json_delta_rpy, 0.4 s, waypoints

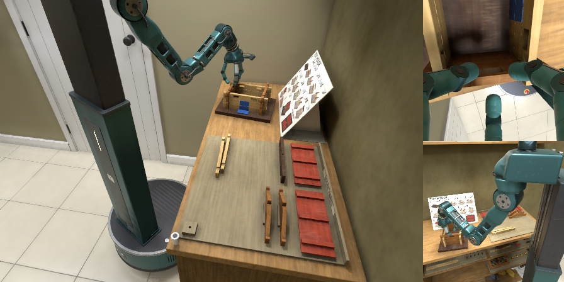R 496 -164 141, -16 -14 -98, -97 18 14, 37, tips 0 -27 152, 24 14 152, -23 13 152. Base. Camera -489 -847 704, 60 50 -62, 64 -77 0

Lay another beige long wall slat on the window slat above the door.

{"arm": {"position": {"x": 0.3, "y": 0.0, "z": 16.6}, "rotation": {"roll": 0.0, "pitch": 0.1, "yaw": 0.0}, "thumb": {"thumb_x": 0.0, "thumb_y": -0.2, "thumb_z": 0.1}, "index": {"index_x": 0.1, "index_y": 0.0, "index_z": -0.1}, "middle": {"middle_x": 0.2, "middle_y": -0.3, "middle_z": -0.4}}}
